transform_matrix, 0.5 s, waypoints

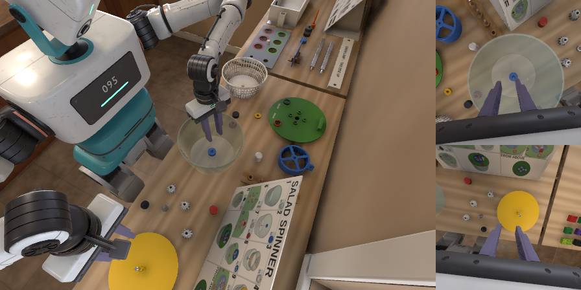R 374 -280 214, 0 1 -100, 6 -100 -1, 36. L 372 129 124, 13 -4 -99, -38 -93 -1, 34. Base. Camera 594 -219 745, -26 44 -86, 87 49 -1
right matrix: 0.998 0.062 -0.001 0.374 0.062 -0.998 0.005 -0.280 0.000 -0.005 -1.000 0.214; gripper: 0.036
left matrix: 0.917 -0.378 0.125 0.372 -0.376 -0.926 -0.042 0.129 0.132 -0.008 -0.991 0.124; gripper: 0.034
base: 0.000 0.000 0.000

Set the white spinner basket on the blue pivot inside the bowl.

right matrix: 0.998 0.062 -0.001 0.370 0.062 -0.998 -0.001 -0.290 -0.001 0.001 -1.000 0.203
left matrix: 0.976 -0.200 0.091 0.381 -0.205 -0.977 0.060 0.221 0.077 -0.077 -0.994 0.173
